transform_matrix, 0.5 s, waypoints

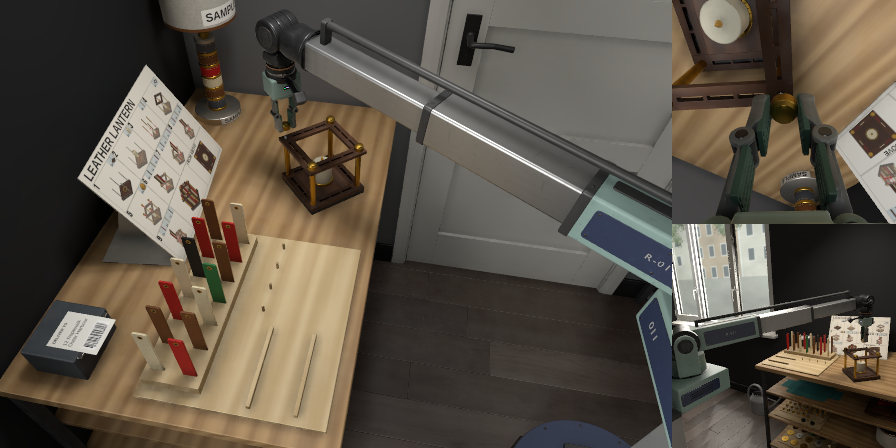R 899 -490 199, 0 0 -100, 75 67 0, 22. Base. Camera 604 458 917, 12 -66 -74, -98 -19 1
matrix: -0.665 0.746 -0.003 0.899 0.746 0.665 0.002 -0.490 0.004 -0.001 -1.000 0.199; gripper: 0.022
base: 0.000 0.000 0.000

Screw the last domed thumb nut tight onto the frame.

matrix: -0.728 0.686 -0.003 0.906 0.686 0.728 0.002 -0.502 0.003 -0.001 -1.000 0.172; gripper: 0.012
